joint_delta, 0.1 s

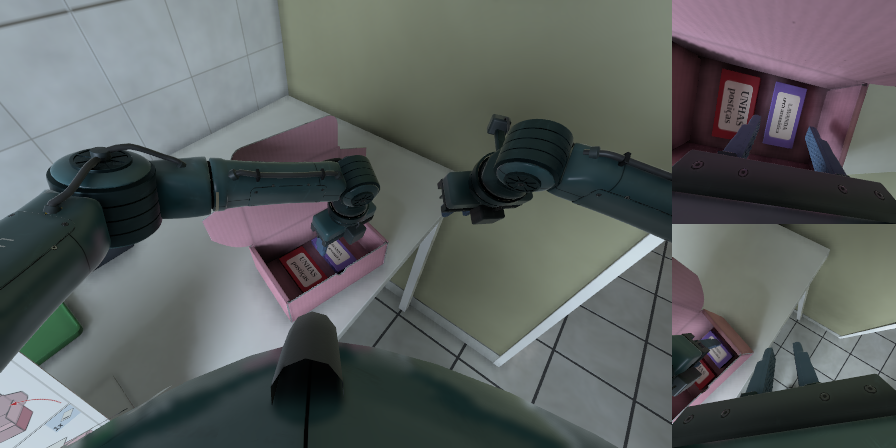R joints 55 58 -61 124 50 -86 60, 462 -237 1007, 46 -2 -89, 0 -100 2, 26. L joints 77 0 -103 70 67 -77 108, 502 -32 884, 22 12 -97, 53 -85 1, 63. Torso joints 472. Base. Head -4 49. Camera 107 -5 1397, 65 -4 -76, -6 -100 0

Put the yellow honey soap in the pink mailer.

R500500500500500499500500 L557541529605533440539500 B500500500 E500499
